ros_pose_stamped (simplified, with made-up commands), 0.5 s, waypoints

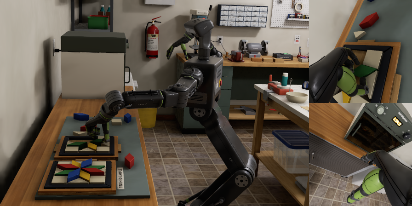R 249 -319 261, -1 0 -100, 97 26 -1, 96, tips 15 -12 123, 21 106 124, 4 106 125, -13 107 122, -28 104 102. L 296 714 40, 0 1 -100, -93 36 1, 22, tips 17 -21 106, 17 -72 108, 6 -45 63, -10 -42 56, -22 -42 51. Base. Camera -382 2106 615, 29 -92 -25, -95 -31 4
right_pose: {position: {x: 0.2486, y: -0.3194, z: 0.2612}, orientation: {x: -0.608, y: -0.794, z: 0.003, w: 0.003}}
right_gripper: {position: 0.0960}
right_thumb: {thumb_x: 0.0150, thumb_y: -0.0121, thumb_z: 0.1231}
right_index: {index_x: 0.0211, index_y: 0.1057, index_z: 0.1242}
right_middle: {middle_x: 0.0040, middle_y: 0.1063, middle_z: 0.1253}
right_ring: {ring_x: -0.0125, ring_y: 0.1067, ring_z: 0.1216}
right_little: {little_x: -0.0281, little_y: 0.1044, little_z: 0.1022}
left_pose: {position: {x: 0.2961, y: 0.7140, z: 0.0397}, orientation: {x: -0.564, y: 0.826, z: 0.004, w: 0.000}}
left_gripper: {position: 0.0221}
left_thumb: {thumb_x: 0.0170, thumb_y: -0.0213, thumb_z: 0.1064}
left_index: {index_x: 0.0172, index_y: -0.0722, index_z: 0.1077}
left_middle: {middle_x: 0.0064, middle_y: -0.0447, middle_z: 0.0631}
left_ring: {ring_x: -0.0099, ring_y: -0.0419, ring_z: 0.0562}
left_little: {little_x: -0.0220, little_y: -0.0419, little_z: 0.0509}
base: {forward: 0.0000, left: 0.0000, turn_left: 0.000}

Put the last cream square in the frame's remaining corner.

right_pose: {position: {x: 0.2482, y: -0.3198, z: 0.2611}, orientation: {x: -0.608, y: -0.794, z: 0.002, w: 0.003}}
right_thumb: {thumb_x: 0.0149, thumb_y: -0.0120, thumb_z: 0.1231}
left_pose: {position: {x: 0.3213, y: 0.5817, z: 0.0550}, orientation: {x: -0.444, y: 0.896, z: 0.001, w: 0.000}}
left_gripper: {position: 0.0215}
left_thumb: {thumb_x: 0.0162, thumb_y: -0.0214, thumb_z: 0.1064}
left_index: {index_x: 0.0172, index_y: -0.0724, index_z: 0.1076}
left_middle: {middle_x: 0.0064, middle_y: -0.0432, middle_z: 0.0736}
left_ring: {ring_x: -0.0098, ring_y: -0.0405, ring_z: 0.0642}
left_little: {little_x: -0.0208, little_y: -0.0389, little_z: 0.0595}
